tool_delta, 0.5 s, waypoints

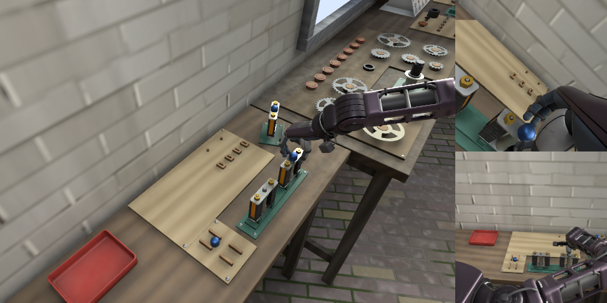R 170 565 560, 0 100 0, -79 0 62, 28, tips 12 19 105, 20 59 106, 5 59 106, -8 34 55, -18 34 48. Base. Camera 1536, 0 70 71, 100 -1 0

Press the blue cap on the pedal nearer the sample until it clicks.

R500500482500500500501t500500500i500501500m500500500r500500501l501499502
